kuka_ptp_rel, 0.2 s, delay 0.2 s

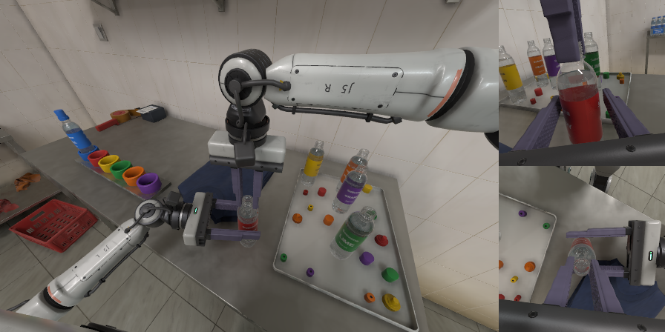R joints 110 -1 -94 84 -70 88 -99, 389 82 194, 0 0 -100, -6 100 0, 26. L joints -3 37 -11 117 -73 55 -68, 393 65 110, 25 -96 -15, -97 -25 0, 70. Torso joints 347. Base. Head 14 40. Camera 153 20 506, 74 18 -64, 24 -97 0

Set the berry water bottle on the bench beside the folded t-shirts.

R: GRIP(21.3)
